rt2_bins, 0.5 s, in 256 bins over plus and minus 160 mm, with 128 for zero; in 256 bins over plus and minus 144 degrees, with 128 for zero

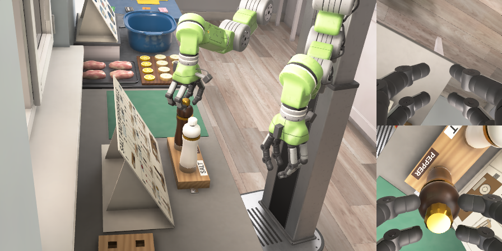R 471 78 190, 0 0 -100, 87 49 0, 36, tips 18 -26 132, 18 26 131, -18 25 131, -18 -26 131. L 384 502 229, 0 0 -100, -26 97 0, 21, tips 18 18 147, 18 -18 147, -18 -18 146, -18 18 147. Base. Camera 994 1253 887, -36 -78 -51, -92 37 8

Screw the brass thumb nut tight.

0 139 126 130 128 128 161 188 128 129 127 128 128 128 128 128 128 128 128 128 128 128 128 128 128 128 212 128 128 128 128 128 128 128 128 128 128 128 128 128 128 128
